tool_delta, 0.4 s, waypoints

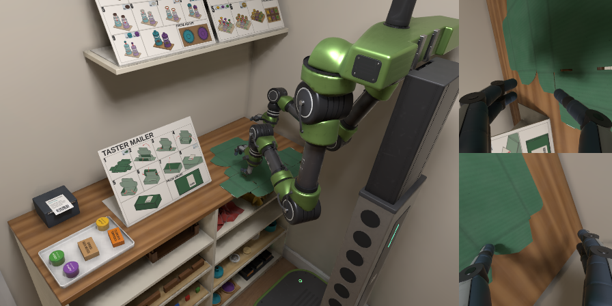R 203 913 1560, -39 82 41, -26 -53 81, 126, tips 0 -75 145, 12 74 147, -12 74 147. L 108 895 1262, -35 69 63, 28 72 -63, 58, tips 0 38 145, 12 -37 146, -12 -37 146. Base. Camera 1845, 4 56 83, 100 -6 0

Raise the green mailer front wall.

R531498514516476546500t500499500i500500500m500500500 L542534465514502501502t500501500i500499500m500499500 B500500500
